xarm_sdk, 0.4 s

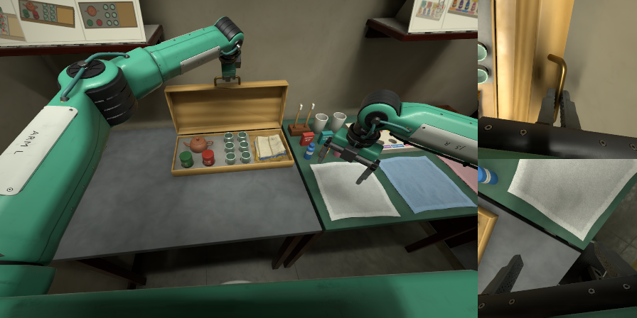R 462 -331 181, 0 0 -100, -72 -70 0, 110. L 865 4 288, 57 4 -82, 82 4 57, 10. Base. Head -3 49. Camera 131 -5 623, 66 -3 -75, -5 -100 0
right.set_servo_cartesian([462.1, -330.9, 181.4, 179.7, -0.1, -45.6])
right.set_gripper_position(850)
left.set_servo_cartesian([865.1, 3.8, 288.5, 145.4, -0.5, 93.1])
left.set_gripper_position(75)
base.move(0.0, 0.0, 0.0)
head.move(-2.8, 48.7)

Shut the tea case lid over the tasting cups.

right.set_servo_cartesian([462.1, -331.0, 181.4, 179.7, -0.1, -45.7])
right.set_gripper_position(847)
left.set_servo_cartesian([840.8, 3.4, 290.9, 144.5, -0.5, 93.1])
left.set_gripper_position(52)
